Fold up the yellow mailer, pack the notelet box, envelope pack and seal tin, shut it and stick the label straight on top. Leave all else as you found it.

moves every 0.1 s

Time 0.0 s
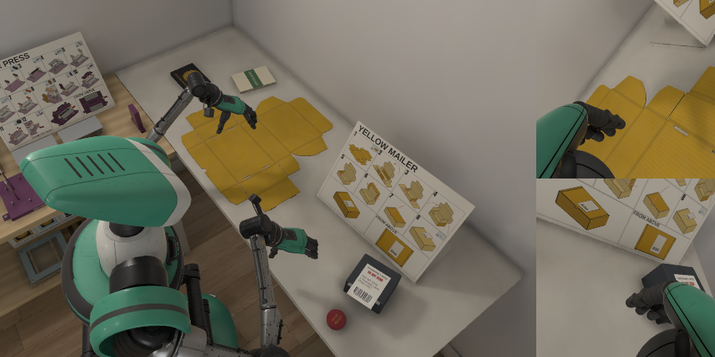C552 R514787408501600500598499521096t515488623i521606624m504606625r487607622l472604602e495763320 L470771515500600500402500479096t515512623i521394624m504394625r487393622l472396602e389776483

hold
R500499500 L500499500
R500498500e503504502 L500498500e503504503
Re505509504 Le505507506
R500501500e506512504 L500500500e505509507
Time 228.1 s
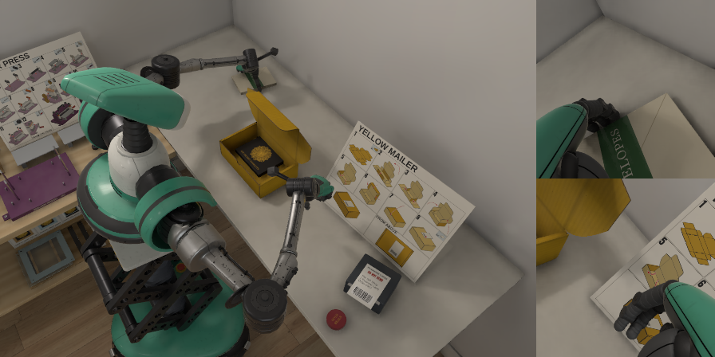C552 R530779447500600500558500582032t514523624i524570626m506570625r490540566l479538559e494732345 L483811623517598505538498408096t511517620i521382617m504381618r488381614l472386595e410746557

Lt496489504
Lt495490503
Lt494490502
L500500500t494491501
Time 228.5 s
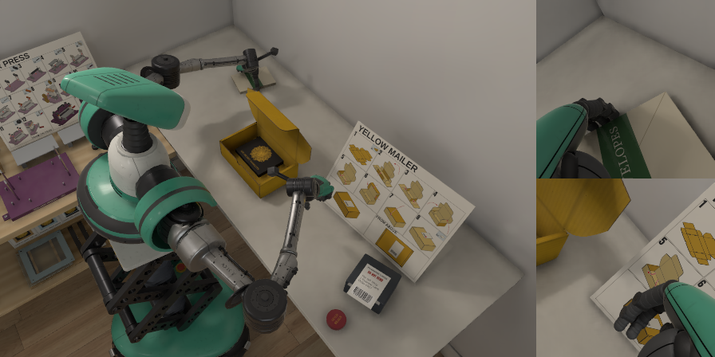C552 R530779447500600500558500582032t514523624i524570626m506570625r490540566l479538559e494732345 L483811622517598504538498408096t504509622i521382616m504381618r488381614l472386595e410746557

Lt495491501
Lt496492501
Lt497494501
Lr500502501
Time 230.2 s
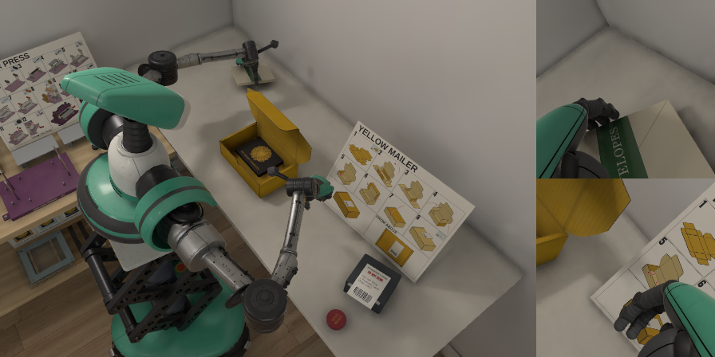C552 R530779447500600500558500582032t514523624i524570626m506570625r490540566l479538559e494732345 L483804622517599504538497407096t500507622i521382617m504380618r488379613l472386595e409743558

L500519500498500501500
L500514500
L500511500
L500507500
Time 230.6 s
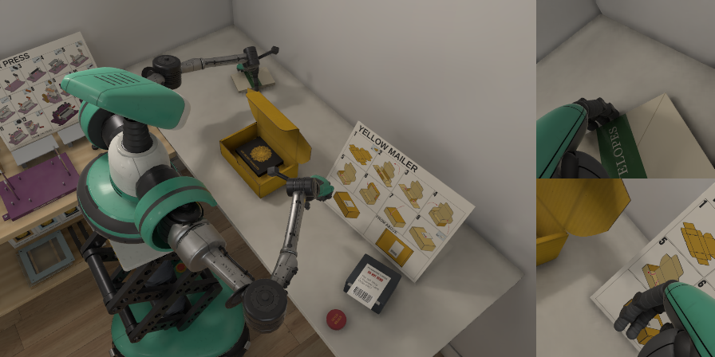C552 R530779447500600500558500582032t514523624i524570626m506570625r490540566l479538559e494732345 L484811622516599502538496407096t500507622i521381616m504380618r487380613l472386595e412746556

L500504500
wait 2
L500501500
L500500500
hold
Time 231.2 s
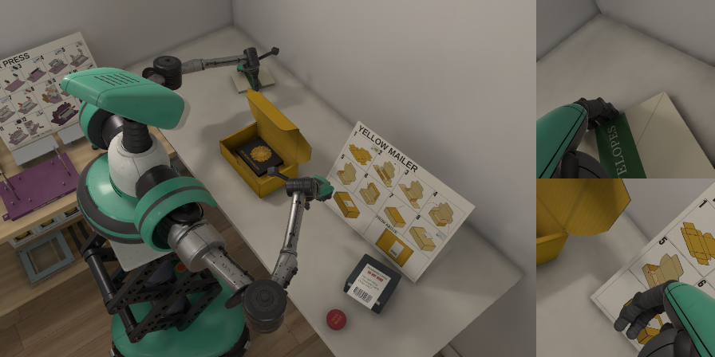C552 R530779447500600500558500582032t514523624i524570626m506570625r490540566l479538559e494732345 L484811623516599502538496407096t500508622i521381616m504380617r488379613l472386595e412746556

hold
Lt497508498
Lt498507498
Lr500501501
Lt499502499r500501501
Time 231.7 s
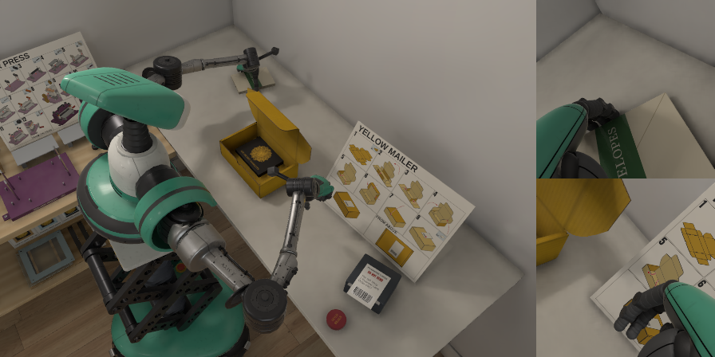C552 R530779447500600500558500582032t514523624i524570626m506570625r490540566l479538559e494732345 L484811623516599502538496407096t498514620i521382617m504381618r488381614l472386595e412746556

hold
L500500500499500500500r500501500
hold
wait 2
L501500500
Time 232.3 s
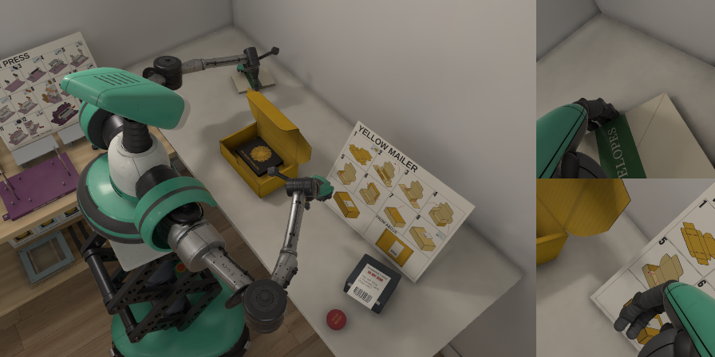C552 R530779447500600500558500582032t514523624i524570626m506570625r490540566l479538559e494732345 L484811623515599502538496407096t497515619i521382617m504381618r488381614l472386595e412746556

L503500501
L504500501
L503500501
L502500501
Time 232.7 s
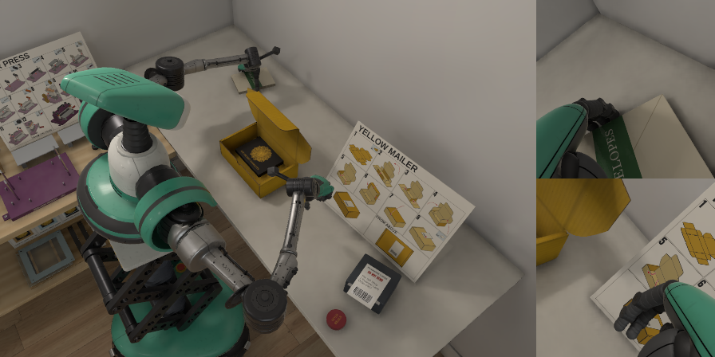C552 R530779447500600500558500582032t514523624i524570626m506570625r490540566l479538559e494732345 L485811623515599502538496408096t497515619i521382617m504381618r488381614l472386595e414746555

hold
hold
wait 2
Lt511500502
Lt513492504
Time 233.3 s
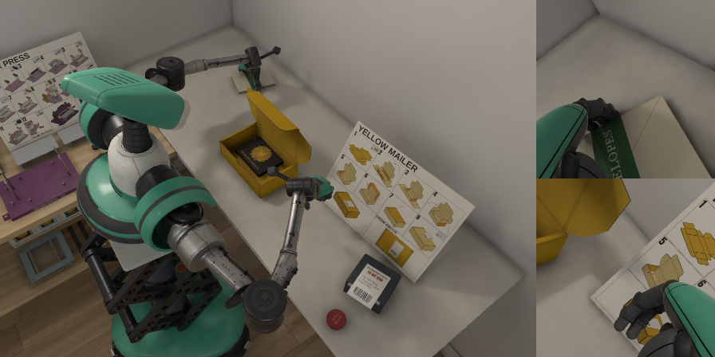C552 R530779447500600500558500582032t514523624i524570626m506570625r490540566l479538559e494732345 L485811623515599502538496408096t500515620i521382617m504381618r488381614l472386595e415746555

Lt512489504
Lt505487504
Lt504491503
Lt504494502i500502501r500502501
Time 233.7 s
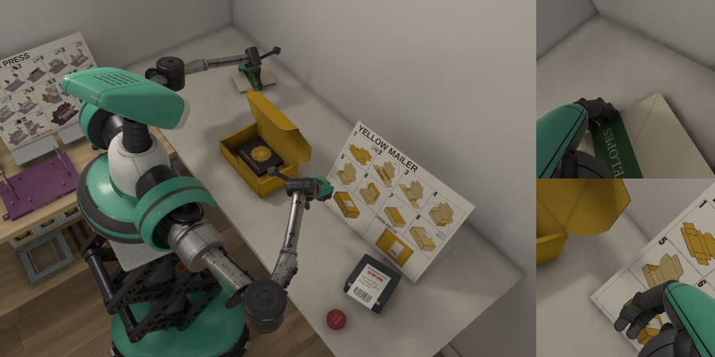C552 R530779447500600500558500582032t514523624i524570626m506570625r490540566l479538559e494732345 L485811623515599502538496407096t512508623i521381616m504380618r488380614l472386595e415746555

Lt505495502
L500500500t503495502
Lt498495501
Lt494494501r501501500
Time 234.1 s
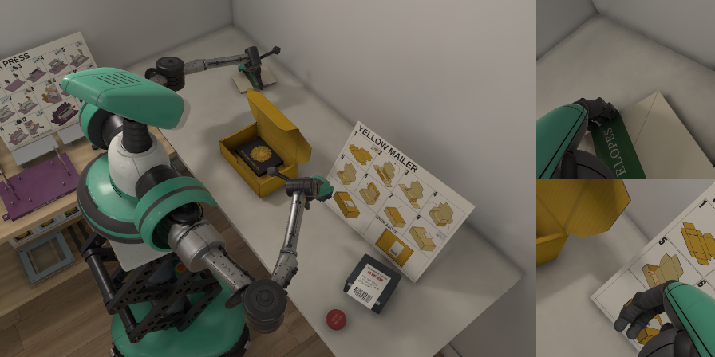C552 R530779447500600500558500582032t514523624i524570626m506570625r490540566l479538559e494732345 L485811623516599501538495407096t514508624i521381616m504380618r488381614l472386595e415746555

hold
hold
L500498500
L500495500
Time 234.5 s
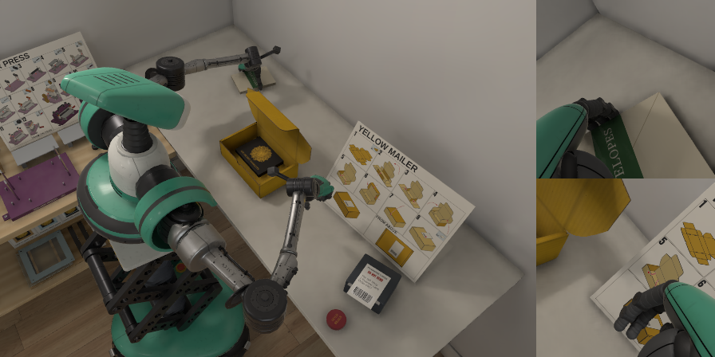C552 R530779447500600500558500582032t514523624i524570626m506570625r490540566l479538559e494732345 L485811623516599501538495408096t510508623i521381616m504380618r488381613l472386595e415746555

L500492500
L499490500
L499486500
L500483500
